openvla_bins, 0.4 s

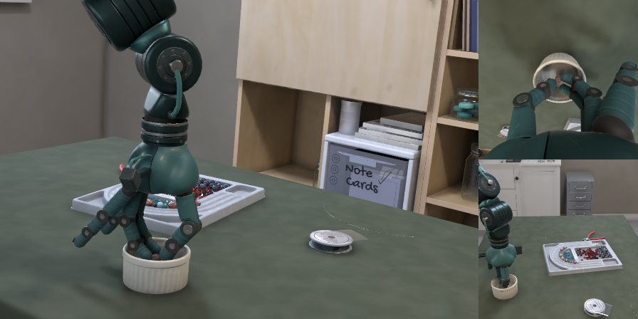R -107 118 989, -7 97 23, -95 -13 27, 5, tips 0 -12 144, 35 98 134, 12 12 146, -12 9 146, -35 94 137. Camera 1143, 7 -97 -24

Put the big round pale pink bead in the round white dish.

128 132 129 128 128 128 5 128 128 128 128 128 128 128 128 128 128 128 128 128 128 128
